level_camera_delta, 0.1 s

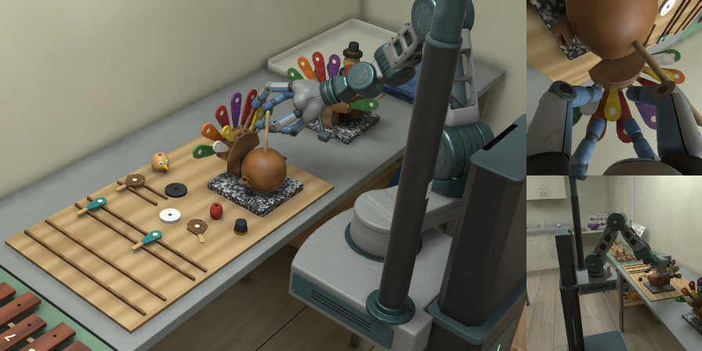R 58 933 1644, -84 50 20, -51 -86 1, 52, tips 0 -37 158, 37 0 158, 0 34 157, -34 0 157. Base. Camera 1114, 3 56 83, 100 -6 0

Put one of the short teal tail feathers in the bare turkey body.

R508463510500500500499t500500500i499500500m500500501r499500500 B500500500
